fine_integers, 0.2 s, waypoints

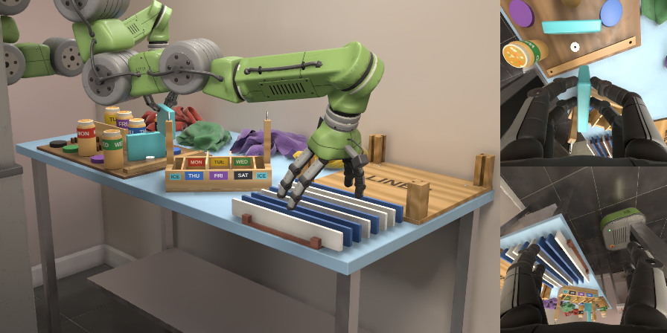R 289 -607 156, 11 33 -94, -95 31 0, 126, tips 18 -74 147, 18 74 147, -18 74 147, -18 -74 147. L 517 165 188, -3 -7 -100, 93 -37 -1, 15, tips 18 15 146, 18 -15 146, -18 -15 146, -18 15 146. Base. Camera -622 -1323 532, 68 68 -27, 70 -71 0
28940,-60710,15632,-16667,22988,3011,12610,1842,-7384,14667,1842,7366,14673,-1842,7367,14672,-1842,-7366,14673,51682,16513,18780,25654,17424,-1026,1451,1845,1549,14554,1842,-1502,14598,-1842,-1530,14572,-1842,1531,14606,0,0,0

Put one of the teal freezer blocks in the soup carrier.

28895,-60689,15644,-16658,22979,3018,12610,1842,-7381,14669,1842,7362,14675,-1842,7362,14675,-1842,-7362,14675,52430,11125,18117,26505,16039,-1118,30,1845,-662,13398,1842,1866,12691,-1842,1762,12782,-1842,-1854,12644,2,0,0
